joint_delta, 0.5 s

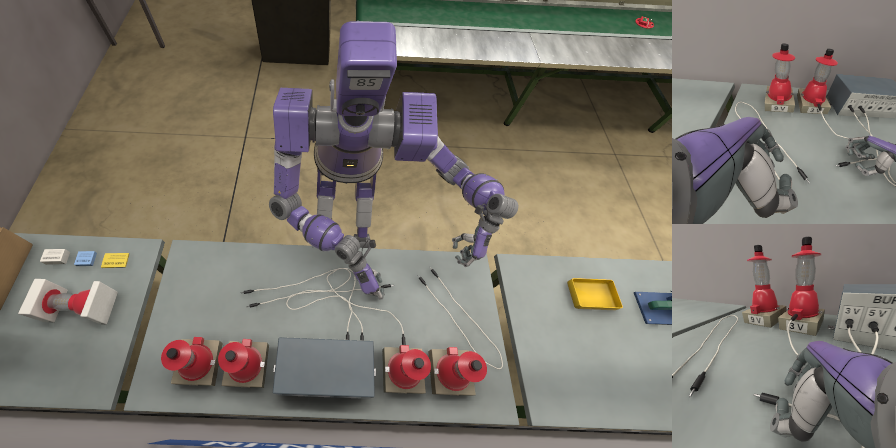R joints 39 12 -55 96 14 -49 61, 421 140 20, -10 56 -82, 99 17 0, 11, tips 17 28 107, 17 66 107, 6 43 74, -10 40 66. L joints 6 37 42 117 73 -94 24, 341 369 173, -8 -60 -79, -94 -21 25, 11, tips 17 -28 106, 17 -65 108, 6 -43 75, -10 -40 66. Torso joints 478. Base. Camera 833 -55 1254, -48 1 -88, -3 100 3

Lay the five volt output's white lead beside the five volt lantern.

R490465492442471536501499t500500500i500500500m500500500r500500500 L500500500500500500500501t500500500i500500499m500500500r500500500 B500500500
